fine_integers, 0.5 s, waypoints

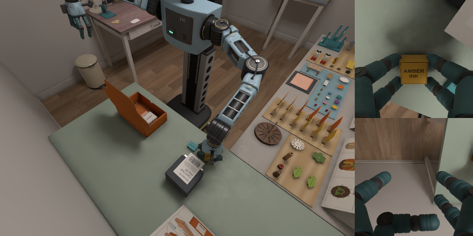R 523 -279 331, 14 0 -99, -1 100 0, 58, tips 19 -37 131, 19 37 131, -19 37 131, -19 20 93. L 483 529 29, 0 0 -100, 51 -86 0, 31, tips 19 23 130, 19 -24 131, -19 -22 131, -19 23 130. Base. Camera 812 631 752, -43 -40 -81, -68 73 0
52288,-27942,33140,-130,30033,-21,5784,1863,-3731,13126,1857,3673,13099,-1857,3715,13099,-1857,1988,9326,48325,52905,2859,30301,8267,44,3065,1854,2315,13047,1857,-2371,13076,-1857,-2246,13076,-1857,2274,13033,0,0,0

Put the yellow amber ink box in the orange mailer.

52286,-28007,33127,-92,30051,7,5808,1863,-3745,13125,1857,3657,13011,-1857,3708,13106,-1857,1999,9328,48375,52871,7925,30309,8202,0,1524,1856,1546,12776,1857,-1071,12675,-1857,-1218,12752,-1857,1236,12709,-1,-7,4
